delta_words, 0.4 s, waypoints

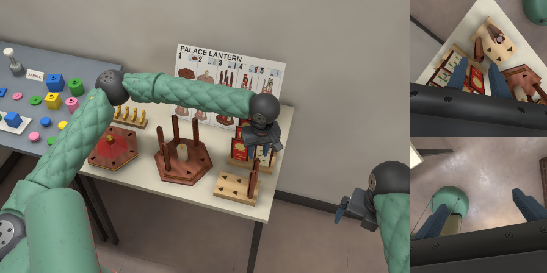R 363 896 435, 0 100 0, 87 0 -50, 110. L 150 1025 763, 0 100 0, -98 0 -22, 36. Base. Camera 1236, -1 78 63, 100 2 0

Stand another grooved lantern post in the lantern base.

R right 0 tipaway 0 L left 1 down 77 away 1 cw 1 B500500500
